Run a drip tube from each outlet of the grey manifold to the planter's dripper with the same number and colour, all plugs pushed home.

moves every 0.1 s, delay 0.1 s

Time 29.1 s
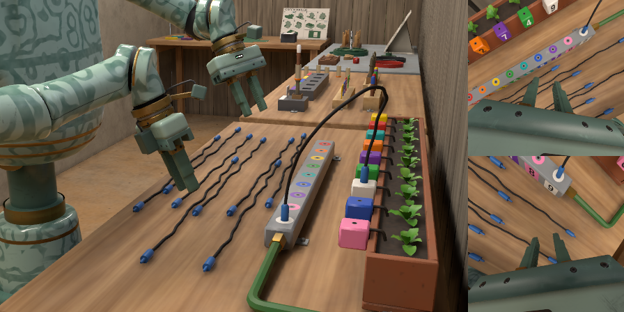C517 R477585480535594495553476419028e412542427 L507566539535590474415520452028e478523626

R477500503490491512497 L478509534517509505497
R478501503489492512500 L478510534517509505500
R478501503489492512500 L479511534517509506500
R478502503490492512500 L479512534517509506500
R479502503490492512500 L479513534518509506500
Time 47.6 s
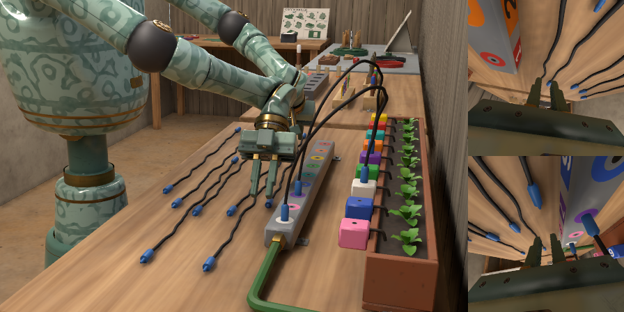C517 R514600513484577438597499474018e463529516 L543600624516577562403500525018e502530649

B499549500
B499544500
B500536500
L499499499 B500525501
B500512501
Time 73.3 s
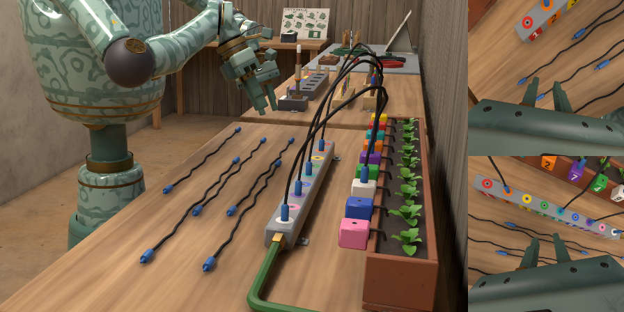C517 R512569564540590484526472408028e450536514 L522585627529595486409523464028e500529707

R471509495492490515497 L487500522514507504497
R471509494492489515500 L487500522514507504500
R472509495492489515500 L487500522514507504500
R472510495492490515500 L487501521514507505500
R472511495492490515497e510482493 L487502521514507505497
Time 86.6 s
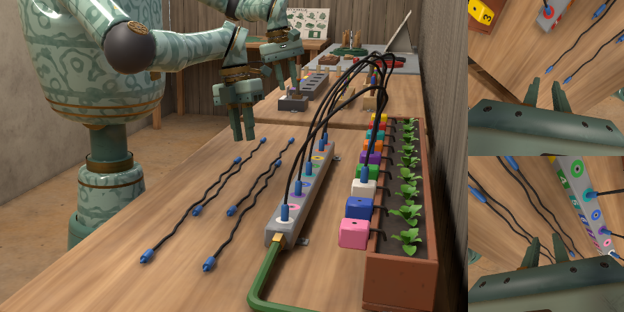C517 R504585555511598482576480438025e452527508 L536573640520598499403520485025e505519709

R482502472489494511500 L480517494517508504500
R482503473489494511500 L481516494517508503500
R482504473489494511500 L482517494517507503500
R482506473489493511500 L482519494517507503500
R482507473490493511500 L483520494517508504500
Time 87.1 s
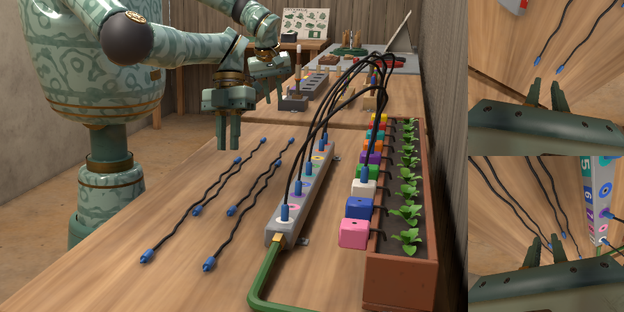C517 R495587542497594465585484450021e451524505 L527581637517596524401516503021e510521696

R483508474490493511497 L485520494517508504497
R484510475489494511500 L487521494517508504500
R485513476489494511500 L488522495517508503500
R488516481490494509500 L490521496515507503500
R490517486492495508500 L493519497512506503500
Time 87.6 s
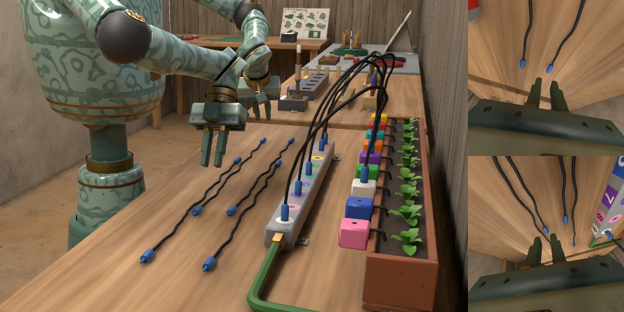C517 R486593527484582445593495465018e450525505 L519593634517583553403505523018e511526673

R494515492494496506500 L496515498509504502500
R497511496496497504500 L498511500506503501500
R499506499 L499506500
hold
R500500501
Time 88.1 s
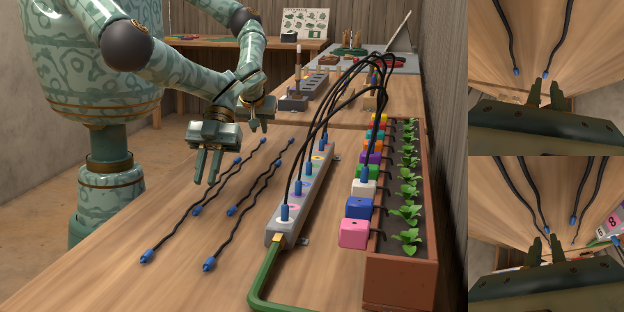C517 R484599524481576438595500470018e451528507 L518599634518576562404500528018e509529667

hold
R500500499 L500500502
R498502492 L502503509
R496505484 L505507516
R495509479e484506491 L507513521500501500500
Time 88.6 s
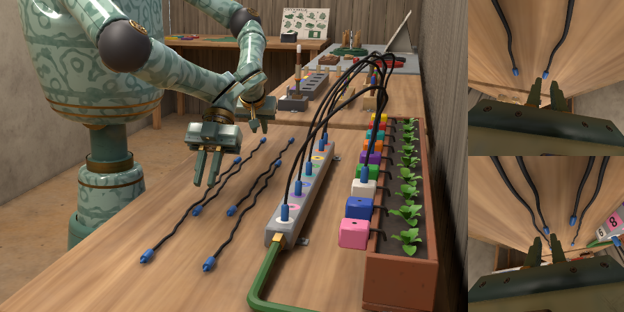C517 R483600520481576438595500470018e449528506 L519601637518577562404500528018e509530670

R496512478 L507516522
R497514485 L504516516
R499512493 L502513508
R499509498 L500510502
R500506499 L499507501
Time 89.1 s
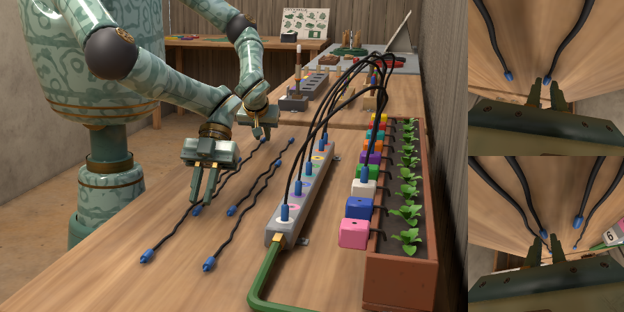C517 R482607514481576438595500470018e444531505 L521608643519577561404500529018e506534675

R500505500 L499504500
R500504500 L500501500
R500505500
R500505500
R500503500
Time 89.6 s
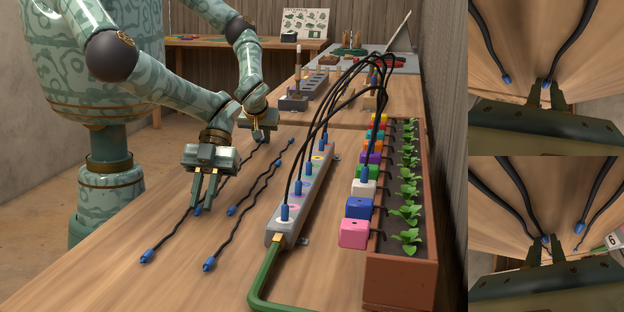C517 R482609514481576438595500470018e444533506 L521609643519577561404500529018e505535675

R500501500
R500501500501499500482 L500500500500500500482
hold
hold
R500501500
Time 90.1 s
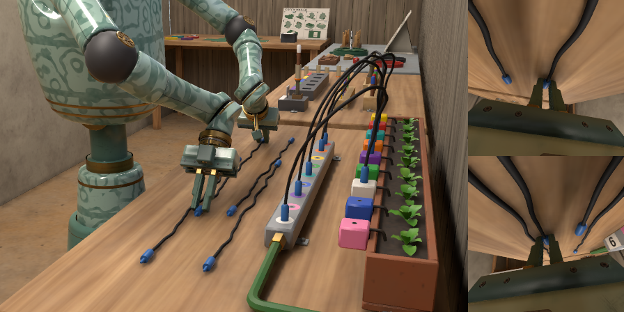C517 R482609514481577439596500471012e444533506 L521609643519577561404500529012e505535675

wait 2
R501491501502501498500 L501491499498499499500
R502480502504503495500 L502480499495497499500e505491514
R505468504506506492500 L506469498490495497500
R508462508509508489500 L508463498486492496500
R513461513511509488500 L513461497484491495500
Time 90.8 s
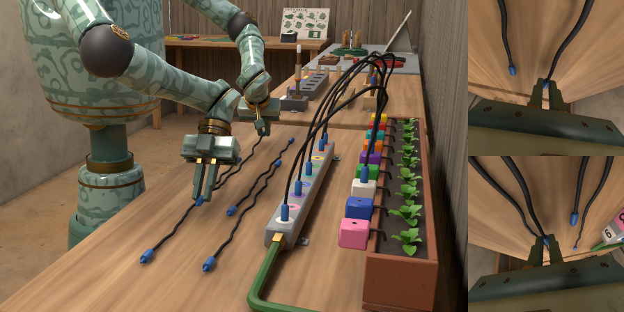C517 R484600515485582445594494465012e441526499 L523600643518582554403506524012e509529683

R517463516511510487500 L517462496484491496500
R520466518511510487500 L521464495484491496500
R522469520511509487500 L523466495484491496500
R524471523511509487500 L525467494484491495500
R526474524511509487500 L526469494484491495500
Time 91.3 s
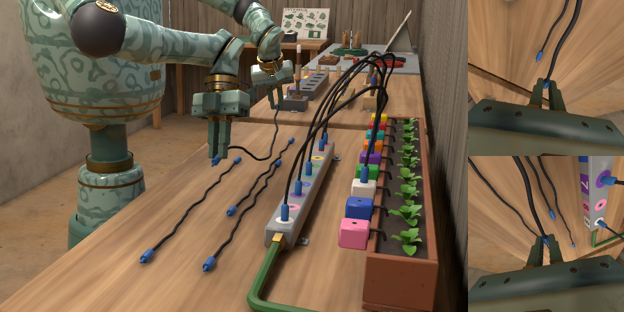C517 R494582524498593464583482447012e442518495 L533581640518594530402517504012e511518695

R528478525511509487500 L529471493484490495500
R529480526511509487500 L530473492483491495500
R529482528511509486500 L531476492483491495500
R529484528511509486500 L532478493484491495500
R530487529511509486500 L534479492484491495500
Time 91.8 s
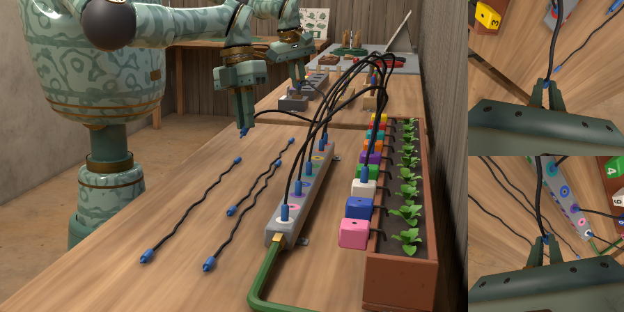C517 R509571538516597482567476430012e447517498 L548567636522597505404523481012e511514702

R530490528511509487500 L535480491484491495500
R531493529512509486500 L536483491483491495500
R532494529512508486500 L536485490483491495500
R531498529511508486500 L536489491483491495500
R531501529510509486500 L537491490483490495500
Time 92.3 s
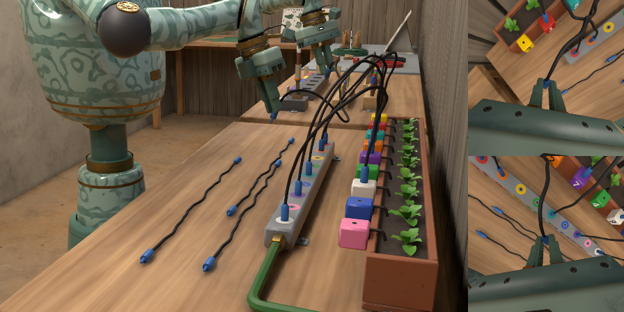C517 R525566553537593498549478416012e453523505 L567557631531593481411521459012e510515701

R530505529511509486500 L538496490483490495500
R530508528511509486500 L538500489484491494500
R529514527511509486500 L538507489484491494500
R527520526511509486500 L536513490483490495500
R523526523511509486500 L531522492483490495500
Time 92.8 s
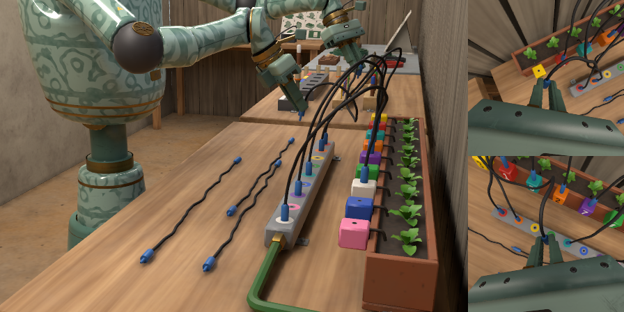C517 R541571568558581507529487405012e455533517 L588557625543581461421513440012e511520695

R519531519510508486500 L525528493484491495500
R513533514509507487500 L516532495486492495500
R507531509507506490500 L509531497489493496500
R502526504505504493500 L503527498493496497500
R500520501502502496500 L500520499496498498500
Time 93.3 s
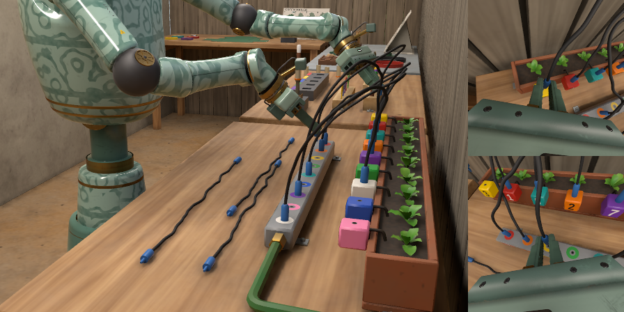C517 R549586575575566510514499401012e450545526 L598571622555566449431501427012e507529690

R499512500 L498511499
R499505500500500500500
L499501500
hold
hold
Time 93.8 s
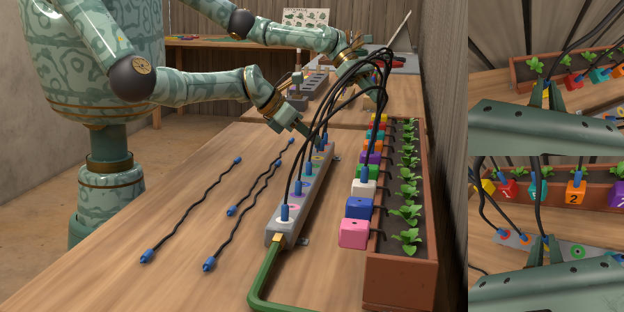C517 R549590576576564510513500401012e449546527 L598575622556565448432501427012e506531689

hold
hold
hold
R499499499
hold
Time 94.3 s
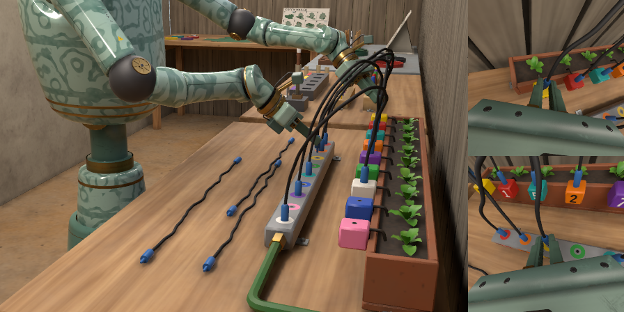C517 R549590575576564510513500401012e449546527 L598575622556565448432500427012e506531689

hold
hold
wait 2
R500500501502500500500 L500502500
R501501501503500499500 L500504500
R501503500 L500506499
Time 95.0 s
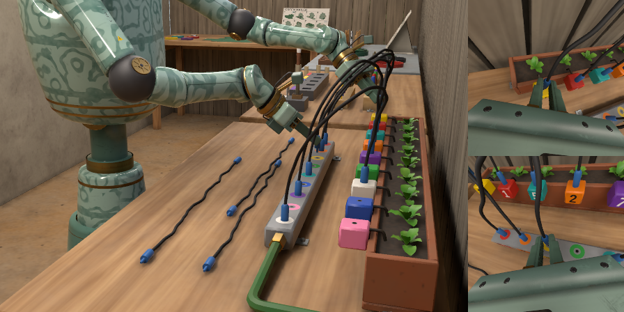C517 R549590575576564511513501401012e449546527 L598576622556565448432501427012e506531689

R500504500501500500500 L500507500
R499505500 L500507500
R499506500 L499506500
R499507500 L499507500
R500506500 L499508500
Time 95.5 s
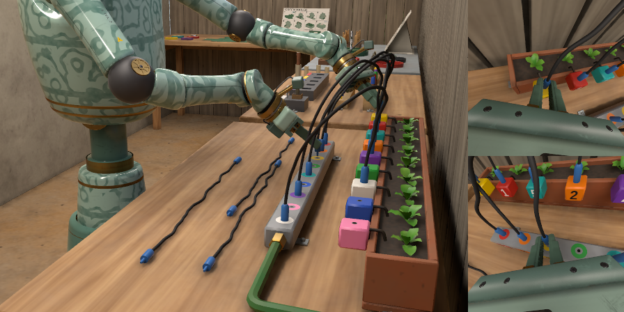C517 R550593575576564512513503401012e449547528 L598579622556564448432501427012e506532687

R500506500 L499509500500500501500
R500507500 L500511500
R500509500 L499513500
R500511500 L499515501
R500513500 L500517501
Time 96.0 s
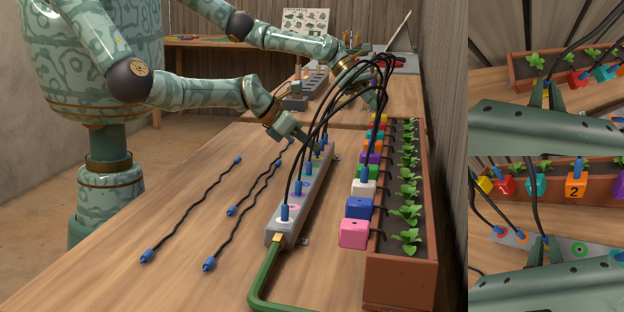C517 R549595575577562512513502401012e448547529 L598580622557563447432500426012e505533687

R500514500 L500520500
R500517500 L500519500
R500519499 L499521500
R500521499 L499522501
R500523499
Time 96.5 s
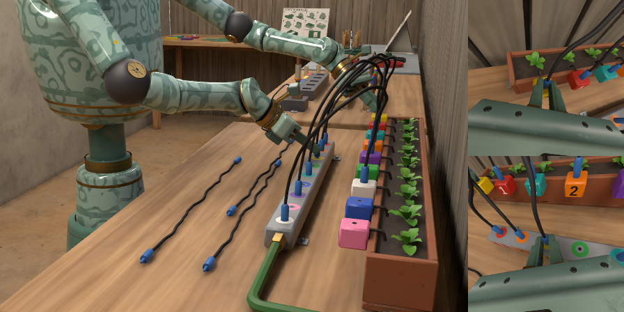C517 R549596575579560512513503401012e448548530 L598582622558561447432500426012e505533685

R500523500
R500520500 L499521501
R500512500 L499515500
R500506500 L499507500
R500501501 L499502500
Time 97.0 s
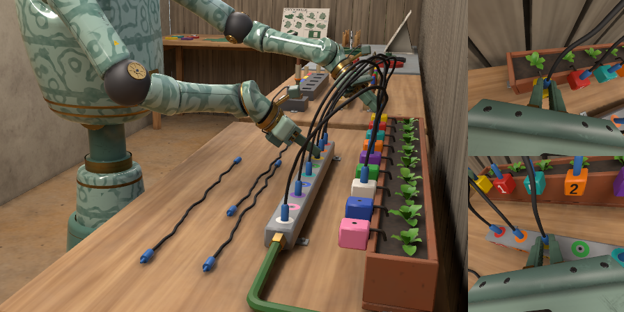C517 R550597575578561512513503401012e448548529 L598582622558562447432500426012e505533687

R499497501 L499497500
R499496501
L499496500
hold
hold
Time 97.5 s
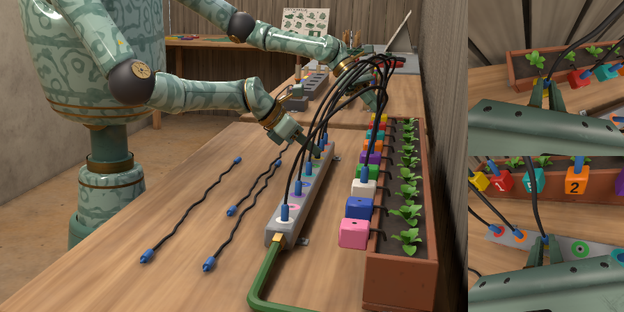C517 R550597575576564511513503401012e448548529 L598582622556565448432500427012e506532687

R499496501500500499516 L499497500500500499516
hold
R497500500 L498498500
R498502499 L498502501
R498501499 L498501502
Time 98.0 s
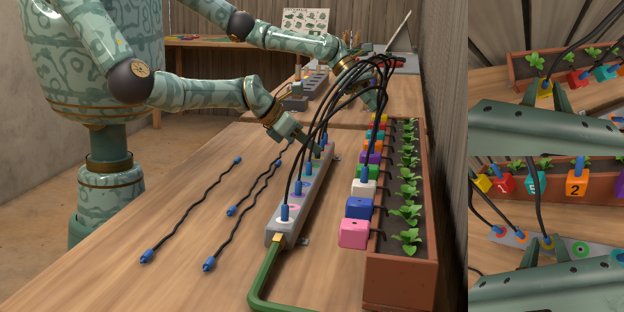C517 R549596576576563511513502401028e448548529 L598580622556564448432501427028e506532687

R495499499 L497498504
R488496499e493500491 L491495509
R481492498 L483491515
R471489496500499501500 L474486523
R465487495499499502500 L467481530
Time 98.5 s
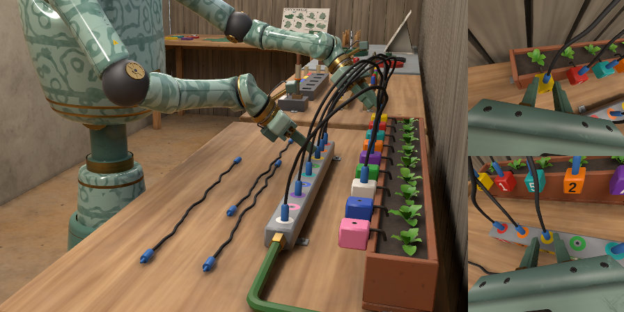C517 R544594575576564512513503401028e443548524 L593578627556565448432500427028e501533698

R467487494496497505500 L464479533
R472489493493495508500 L463480533
R477491491491493510500 L465481531501501500500
R480493489491492511500 L468482529504502501500
R482495486491492512500e508482483 L473484525508505503500
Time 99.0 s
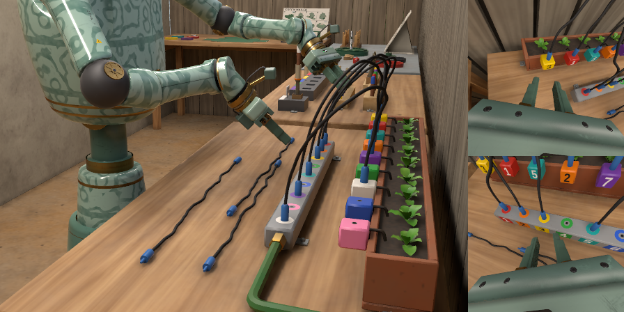C517 R529588571569572511520496402028e438546516 L576569642556565449432501427028e492528719

R484495484490492512500 L477487520512507504500
R486496483490492512500 L480492515514509504500
R487496482490492512500 L480494511515509505500
R487497481490492512500 L479499505516509505500
R487497481490492513500 L479503499517509505500
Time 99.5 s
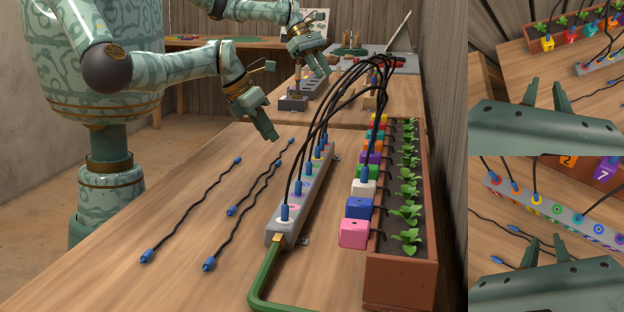C517 R520585562550587505538484409028e442536507 L563563653545579459423512438028e489517729

R488498481490492513500 L480508494517510505500
R489498481490492512500 L482509492517510505500
R489499481490493512500 L484510491517509505500
R489499480490493512497 L484511489517509505497
R489500480490492512500 L485512488516509505500
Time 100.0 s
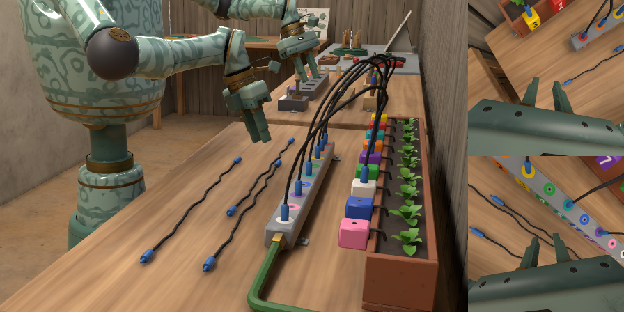C517 R514585552529595494554478419028e446530505 L553568650533592479412522458028e497519721

R490500481491492512500 L487513489516509505500
R490501481490492512500 L487514489517509505500
R490501481490492511500 L487514488517509505500
R490502480490493511500 L488514488516509505500
R491502480490493512496 L489514488516509505496
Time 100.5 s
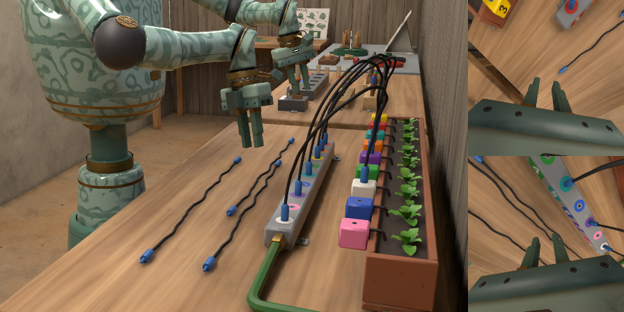C517 R509585542511597480570478433025e449525504 L546575644523597503405524481025e504522707

R491504481490492512500 L490515488516509504500
R492504482490492512500 L490516488517509504500
R492506482490492512500 L490517488517509505500
R492507482490492511500 L491517488516509505500
R493508483490492511500 L492518489516510505500
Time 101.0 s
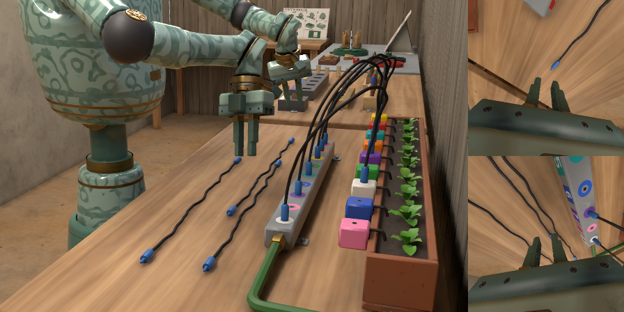C517 R504588532495593463583484447021e453524506 L541584637518594529402518503021e509525689

R493510484490492511497 L493518490516510504497
R494512486490492512500 L493519491516509504500
R495514488491493511500 L494519492516509504500
R497514491492493510500 L496518494514508504500
R498514494492494508500 L497516496512507503500
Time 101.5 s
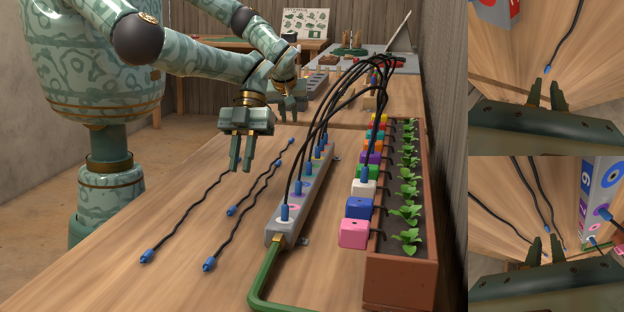C517 R501595525483583447592494462018e457527512 L538594633519583553403507524018e508530670

R499511498494496506500 L498513498509505502500
R499509500496497504500 L498510499506503502500
R500505500 L499505500503502501500
hold
hold
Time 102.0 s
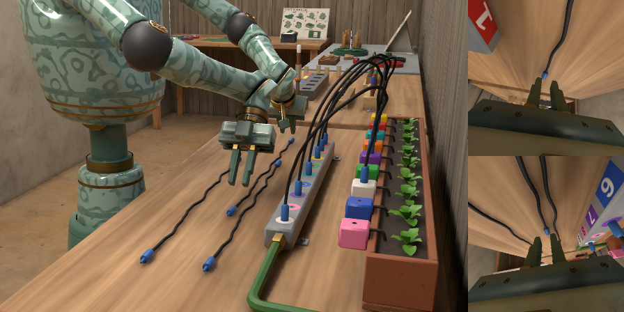C517 R501600523480577439595499468018e459529517 L538599632520576561405500531018e506532663

hold
hold
L500500500
R498500496 L502502504
R496503488 L504505512
R493507482500499501500 L506509519
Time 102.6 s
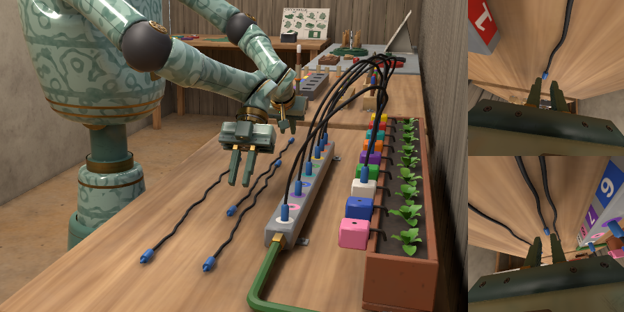C517 R501600522480577439595499468018e457529515 L539600633520576561405500531018e506533665

R492510478 L508514522500501500500
R493512481 L507517518
R496512488 L503516511
R498510496 L501512504
R499508500 L500508501
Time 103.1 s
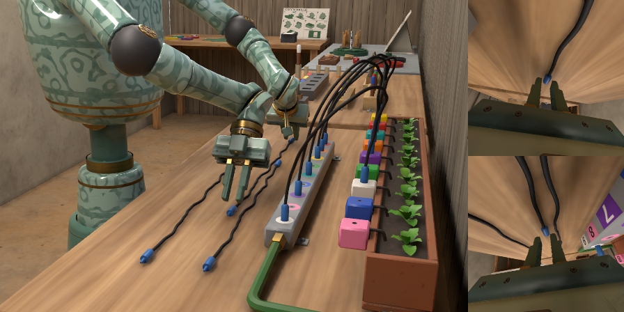C517 R498606514480577439595500468018e454531513 L542608641520577561405500532018e505535668

R499506500 L499505501
R499504500 L499502500
R499504500
R500505501
R500505501
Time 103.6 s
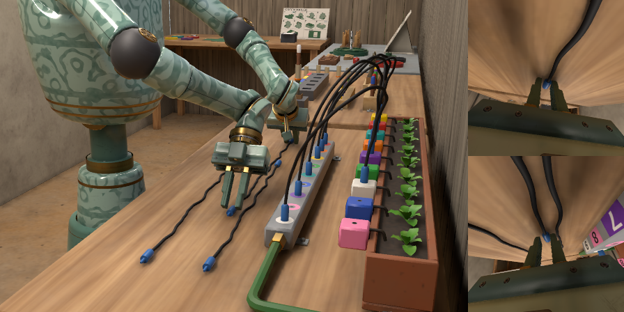C517 R498608514480577439595500468018e454532514 L542609641521576561405500532018e504536668

R500502500
hold
R500500500500500500482 L499501500499500500482
hold
hold
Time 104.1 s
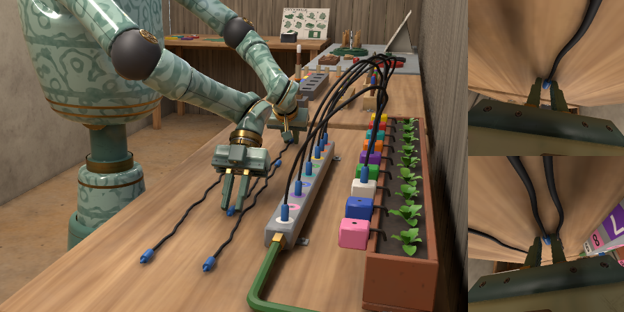C517 R498610514480577439595500468012e454533515 L542609641521577561405501532012e504536668

hold
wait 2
R500492499501501498500 L500492500498499500500
R501483500503504495500 L500482498495497499500
R503473500505507491500 L501471495491495498500
R505468500507509488500 L501464491488493497500
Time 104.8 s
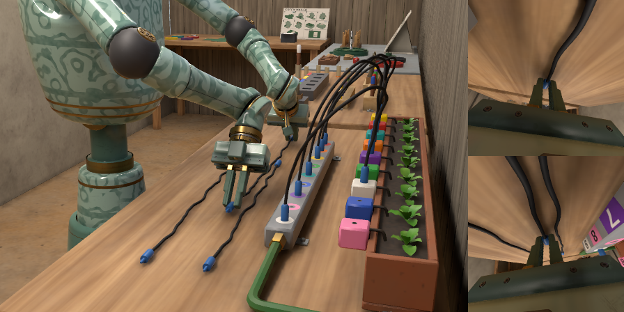C517 R498606514481579441594498466012e453531512 L542606641521579558405502530012e506534671

R508466499508511487500 L501462486486491496500
R511467500508511487500 L501465482485491496500
R513468500508511486500 L501468478485491496500
R515469500508511486500 L501470476484491496500
R518469499508511486500 L501472473484491496500
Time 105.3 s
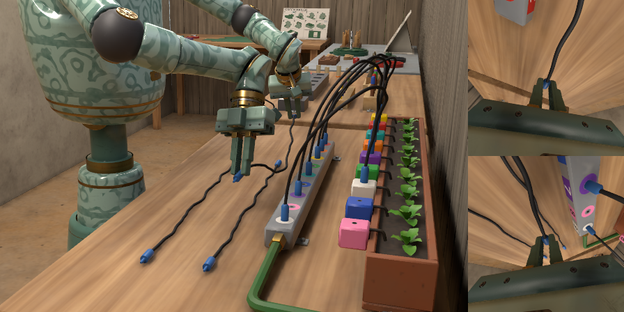C517 R504588514493590457582481446012e447520500 L542587632519591537402515512012e511525681

R519471499508511486500 L501474471485491496500
R521472500508511485500 L501477468485491496500
R522473500508511485500 L501479467484492496500
R523475500508510486500 L501481466484492496500
R525476500508511486500 L501483466485491496500
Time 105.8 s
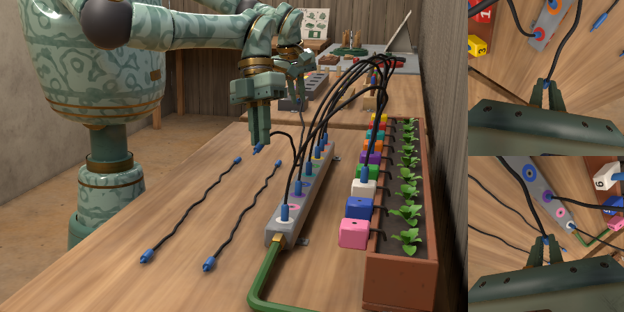C517 R515573513509595470563471428012e445515496 L543574616521597514403523491012e513522678

R526478499508511486500 L501486465485491496500
R527479499508511485500 L501488464485492495500
R528480500508510485500 L501491464484492495500
R529482500508510485500 L500493463484492496500
R531484500508511485500 L501495462484491496500
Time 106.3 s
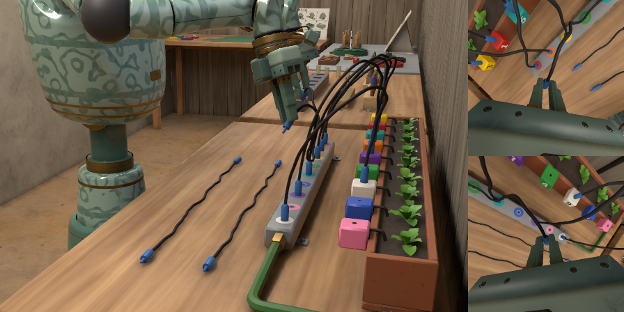C517 R529562513529594480539470413012e446513496 L543568597528596491408524469012e512524672

R531487499507511485500 L501497462485491496500
R532490499507511485500 L500500462485491495500
R532493500508510485500 L500503463484492495500
R533497500508510485500 L501508464484492495500
R533502500508511485500 L501512465484491495500
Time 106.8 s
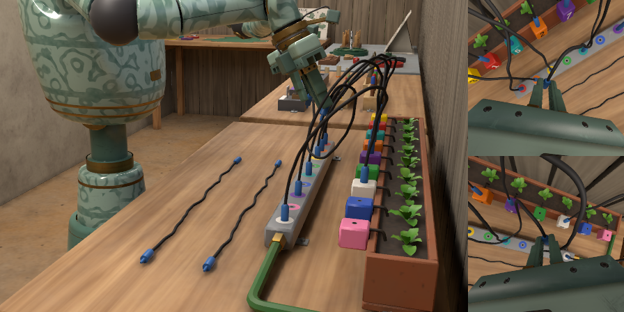C517 R546556512549586486514476404012e450516500 L543567577537588470416518449012e508530663

R531510500508511485500 L500517466484491495500
R528516500507511485500 L500521469485491495500
R522523500507510485500 L500526474485491495500
R517527501507510485500 L500530480485492496500
R511528501507509487500 L499532487486493496500
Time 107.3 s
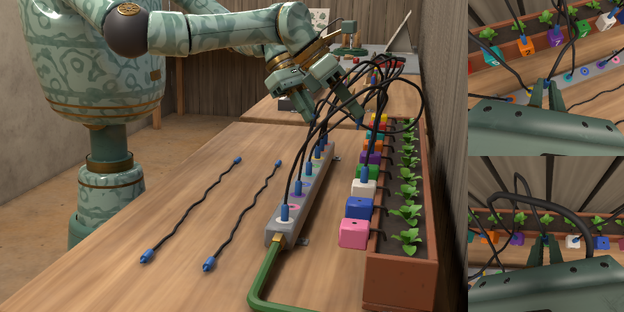C517 R561564512567573485489490401012e453524506 L544578560549574454427507432012e499539656

R506527501505508490500 L498530492489494496500
R502523501503505493500 L498525497493496497500
R500518501502503496500 L499519500496498499500
R499510500501501498500 L499510501
L500503501
